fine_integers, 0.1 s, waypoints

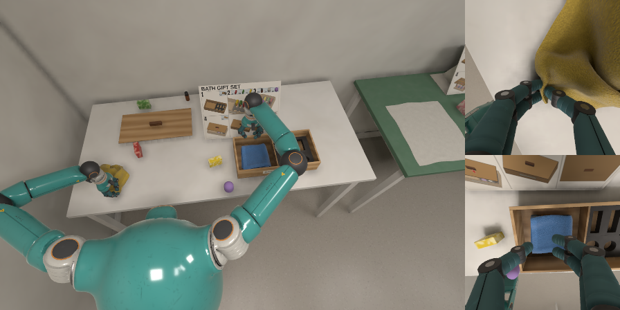R 529 -391 174, 1 0 -100, 0 -100 0, 30, tips 0 -24 145, 12 23 147, -12 23 147. L 390 301 18, -1 0 -100, 96 -27 -1, 1, tips 0 11 146, 12 -7 148, -12 -7 148. Base. Camera -107 -244 1101, 50 -5 -86, -12 -99 -2
52943,-39121,17406,-31379,-60,-143,2958,0,-2367,14524,1152,2289,14679,-1152,2314,14650,39002,30062,1838,-25027,-18894,91,143,0,1148,14596,1152,-713,14753,-1152,-696,14816,0,0,0

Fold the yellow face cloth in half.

52757,-38166,17599,-31291,-60,-149,2493,0,-2333,14623,1151,2160,14679,-1152,2184,14649,39105,29776,3762,-25136,-18712,110,0,0,56,14122,1151,199,14284,-1151,370,14320,5,30,-7
